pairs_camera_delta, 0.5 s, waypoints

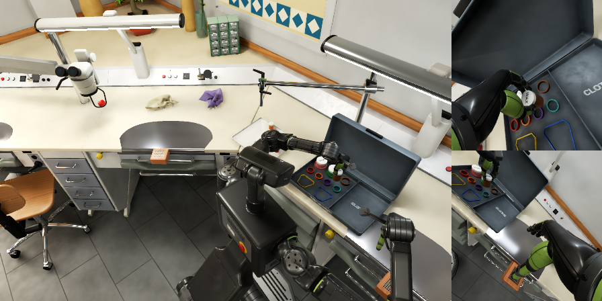R 556 293 1052, 6 70 71, 63 -58 52, 96, tips 15 -12 123, 21 106 124, 4 106 125, -13 107 122, -28 104 102. L 538 99 1433, 5 70 71, -77 48 -42, 30, tips 16 -23 125, 24 -68 126, 6 -68 126, -10 -43 56, -22 -42 51. Base. Camera 1235, -6 -70 -71

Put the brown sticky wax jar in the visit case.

R: position x=+0 y=+0 z=+0 | L: position x=+53 y=+7 z=+17 rotation rx=+0.1 ry=+0.3 rz=-0.2 grip=-15 thumb thumb_x=+0 thumb_y=-22 thumb_z=-6 index index_x=-2 index_y=+12 index_z=-4 middle middle_x=+0 middle_y=+10 middle_z=-3 ring ring_x=+0 ring_y=+0 ring_z=+0 little little_x=+0 little_y=+0 little_z=+0 | base forward=+0 left=+0 turn_left=+0.0
